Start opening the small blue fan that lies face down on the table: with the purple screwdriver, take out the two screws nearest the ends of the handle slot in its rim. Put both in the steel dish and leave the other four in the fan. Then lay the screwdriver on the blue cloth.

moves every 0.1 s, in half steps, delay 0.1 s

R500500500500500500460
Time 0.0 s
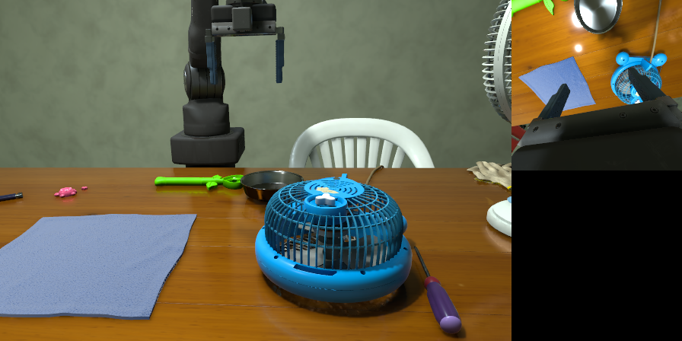C516 R496507423500600500600500492110

R514510492500504500460
R536524481500508500460
R560542467500512500460
R581556455500514500460
R595568447500516500464
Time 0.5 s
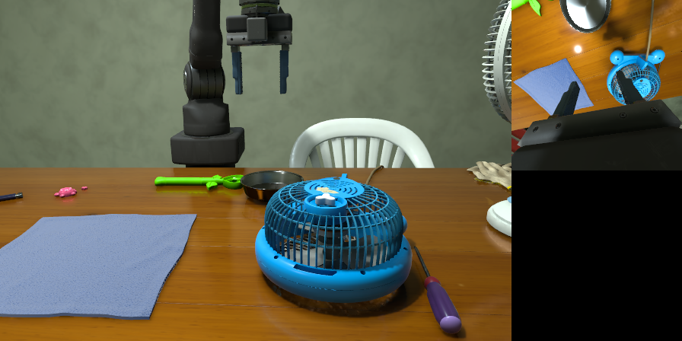C516 R507515416500600500599500484062

R598570444500518500500
R595566447499518498500
R599568446499518498500
R585558454499518498500
R570550460499516498500
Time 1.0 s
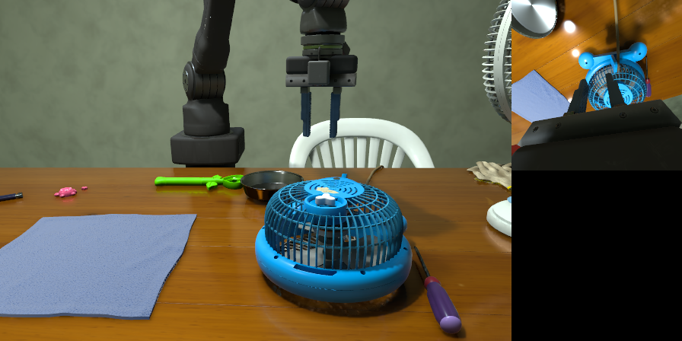C516 R532532402499600501595501468034

R542530476499512498500
R517512490
hold
hold
R500500500
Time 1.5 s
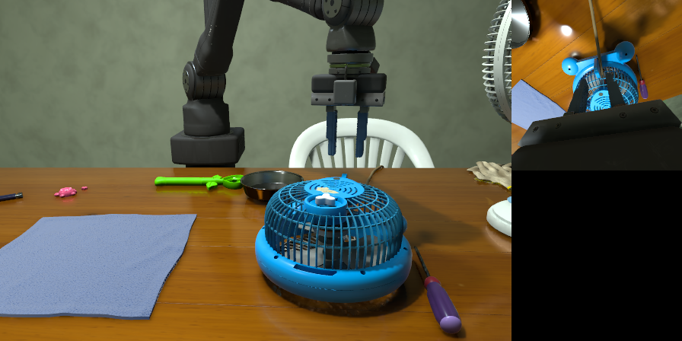C516 R537536399500600500593500463034

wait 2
R500502500
R500516500
R501530502
R501544502498502501500
R501548502
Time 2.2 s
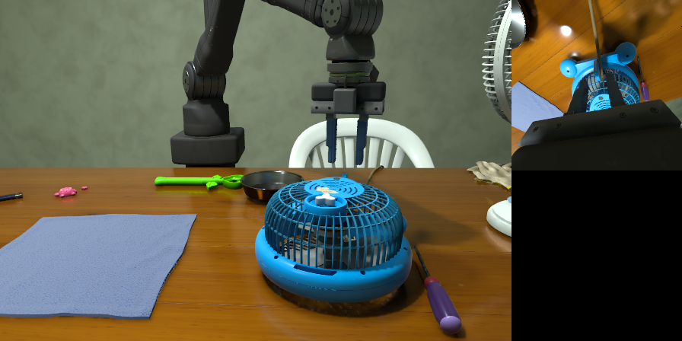C516 R537542399500600500593500462034

R500542500
R500530500
R500514500
hold
hold
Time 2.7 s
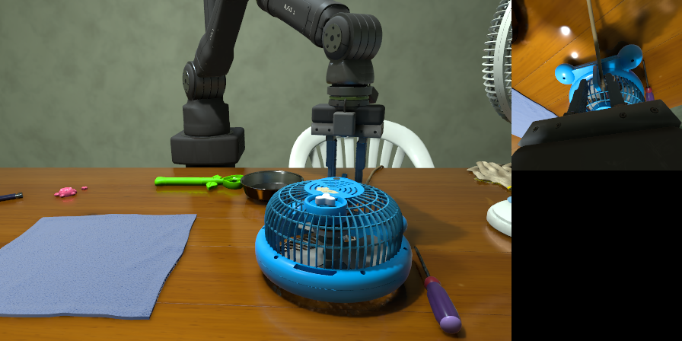C516 R538548399500600500593500462034

R500500500500500500466
hold
hold
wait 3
R498500501
R502500509500506500500
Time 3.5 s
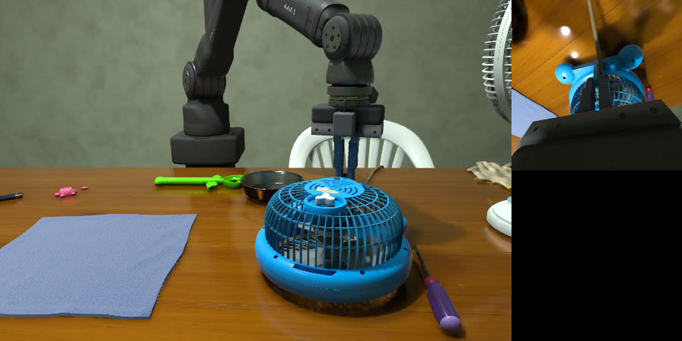C516 R538548399500600499593500462009

R504500519500512500500
R508500534502520499500
R508500541502524499500
R511500544500528500500
R511500542500526500500
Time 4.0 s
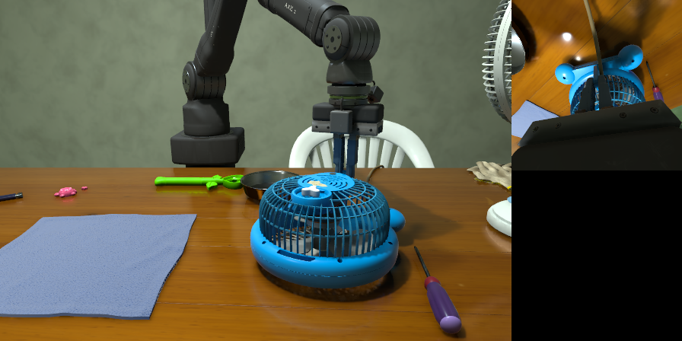C516 R540548407500600499584500446009

R506500535500522500500
R504500525500516500500
R504500515
R502500506500502500500
hold
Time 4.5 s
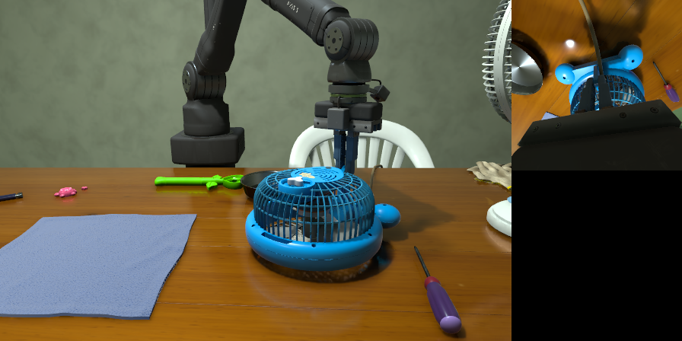C516 R541548413500600499577500436009

hold
R500500500500500500540
R500500500500500500540
R500500500500502500540
R502500499500502500537
R502500499500500500500
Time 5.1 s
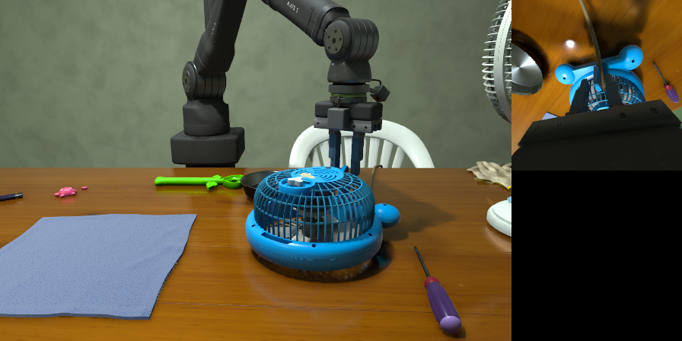C516 R541548413500600500576500435049

R500500500
hold
hold
R500498500
R500480500
R500460500
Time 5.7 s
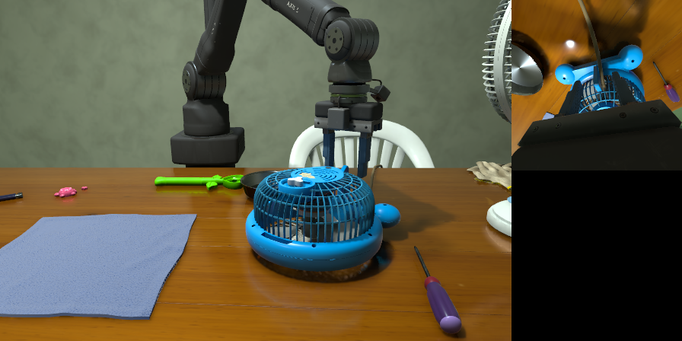C516 R541548413500600500576500436056

R500442500
R500436500
R500442497
R503450490497498500500
R508466467494492502500
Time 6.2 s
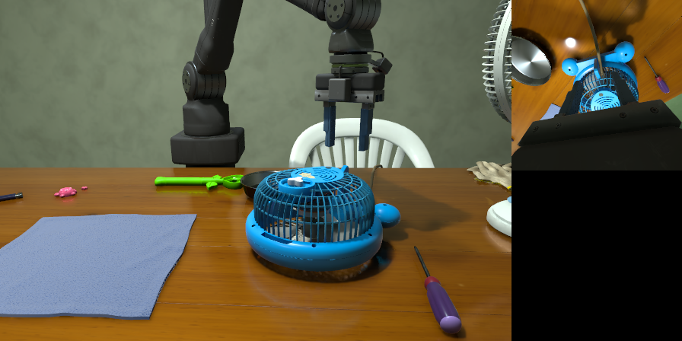C516 R541533412500600499577500436056

R516482441488486504500
R525508409481480504500
R529530386476476505500
R531544374474474505500
R533546373472472506500
